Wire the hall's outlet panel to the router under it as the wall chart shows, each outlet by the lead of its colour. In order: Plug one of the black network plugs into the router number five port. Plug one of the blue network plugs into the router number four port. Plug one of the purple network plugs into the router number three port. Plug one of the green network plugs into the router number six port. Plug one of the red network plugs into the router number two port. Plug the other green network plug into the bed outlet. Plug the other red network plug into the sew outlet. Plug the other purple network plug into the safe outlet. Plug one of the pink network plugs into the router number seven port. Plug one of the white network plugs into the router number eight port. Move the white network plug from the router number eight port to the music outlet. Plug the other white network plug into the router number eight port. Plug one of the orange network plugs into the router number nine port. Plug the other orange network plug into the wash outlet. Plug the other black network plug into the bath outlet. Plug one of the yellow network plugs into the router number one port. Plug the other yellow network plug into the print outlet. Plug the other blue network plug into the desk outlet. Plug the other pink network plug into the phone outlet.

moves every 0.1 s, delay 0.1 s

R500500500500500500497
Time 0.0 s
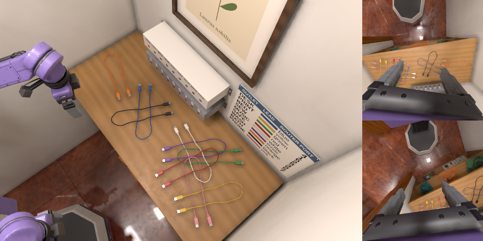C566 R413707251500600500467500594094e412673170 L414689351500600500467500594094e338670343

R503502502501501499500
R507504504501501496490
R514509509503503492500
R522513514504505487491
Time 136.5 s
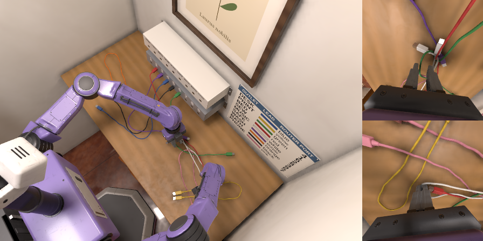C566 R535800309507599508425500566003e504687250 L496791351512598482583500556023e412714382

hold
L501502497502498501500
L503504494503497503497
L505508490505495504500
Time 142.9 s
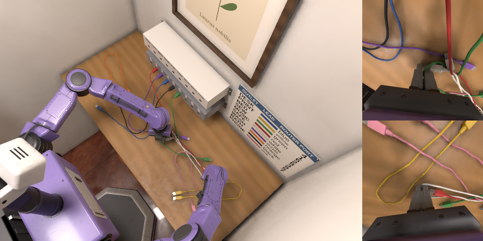C566 R536798307505599510412500547003e506688245 L477799358500600491599499488008e402719388

R503495496500486500500 L500501502500500500510
R502496496500489500500 L499500501500500500508
R501497497500492500500
L499500501
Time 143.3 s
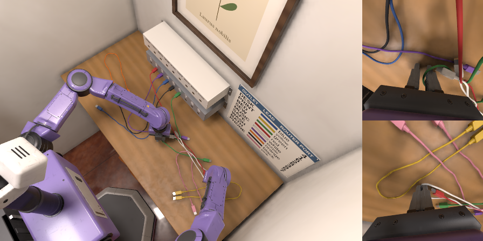C566 R537796306503599510405500531003e508689241 L477801359498600491599500488017e402720389

L500498501500499500500
R501500499 L500494500500498500500
L500488500499497500503
L500480500499495500500
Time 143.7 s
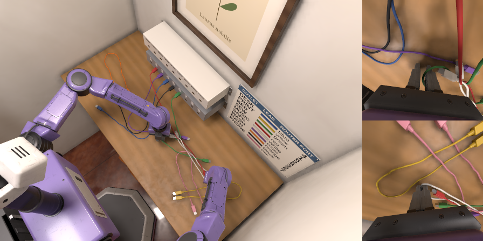C566 R537796306502599510404500527003e508689240 L477800359498600491599501489016e402719389

L501474500498493500500
L504473502497491500500
L507475505496488500500e495492501
L511479509495485500500
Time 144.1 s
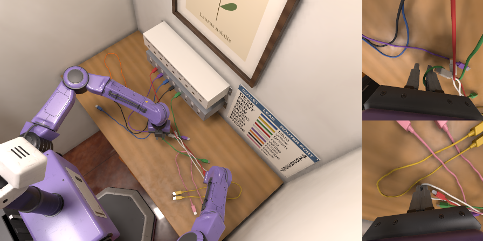C566 R537796306502599510404500527003e508689240 L477792359499599489600500496020e400715389

L513482513495482500503
L516485515494480499500
L517486516494479499503
L517487516494479498500
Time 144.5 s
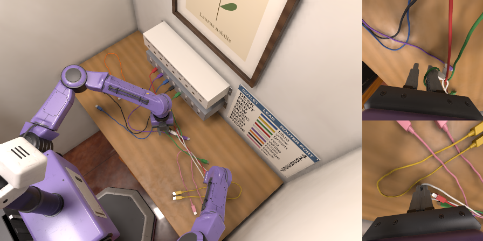C566 R537796306503599511404500528003e508689240 L482786363503598482599500517023e400713389

L516488516495481498500
L512491513496485498500
L508493509498490499500
L504496505499494499500
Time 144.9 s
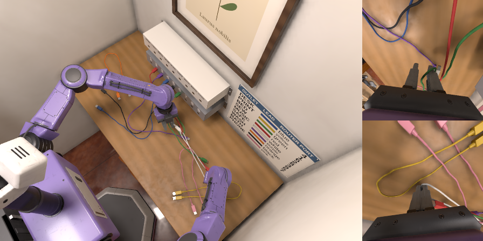C566 R537796306502599511404499528003e508689240 L487782368509597477592501539024e400713388

L502498503
L501499502
hold
hold
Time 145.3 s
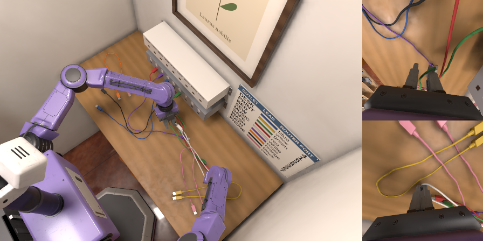C566 R537796306502599511404499528003e508689240 L489781369511596476590501544024e400712388

hold
hold
hold
hold
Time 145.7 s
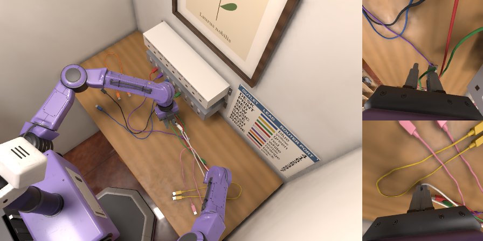C566 R537796306502599511404499528003e508689240 L489781369511596476590501544024e400712388

hold
hold
hold
R499498498498498500500
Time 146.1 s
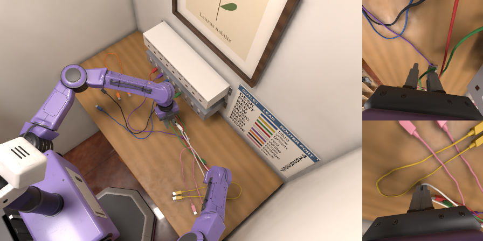C566 R537796306502599511404499528003e508689240 L489781369511596476590501544024e400712388

R498496497496496500500
R497491495493494501500
R495488494491492502500e498498503
R494485493489490502500e497497505
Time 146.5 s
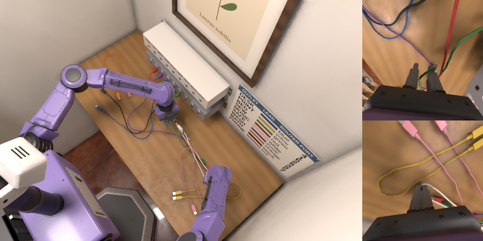C566 R536794305502600507403500524003e508689240 L489781369511596476590501544024e400712388

R493484493488489502500e496496508
R494483493488488501500e495494509 Le499503501
R494484493489488501500
R494486492491488500500
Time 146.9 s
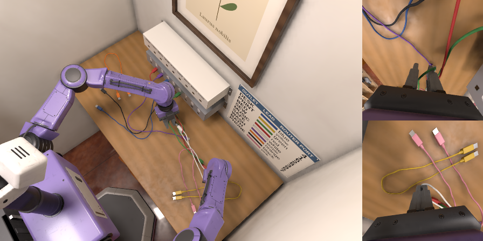C566 R534789303499600496401500513003e507687242 L489781370511596476590500544024e400712389

R495487492492489500500
R496488492494489500500
R496489492494489500500
R495489492495489500500
